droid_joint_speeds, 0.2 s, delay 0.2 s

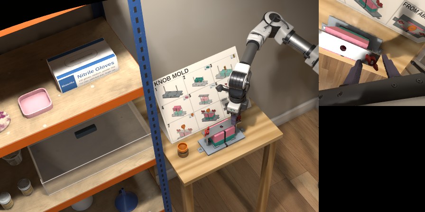R joints 30 107 -85 114 -73 87 91, 624 215 113, 0 0 -100, -11 -99 0, 50. Torso joints 605. Base. Camera 405 1450 1611, 28 -61 -75, -94 -32 -9

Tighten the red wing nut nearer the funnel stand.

[-0.02, 0.14, 0.27, -0.17, 0.23, 0.23, -0.40, 0.55, 0.000, 0.000, 0.000, 0.00]
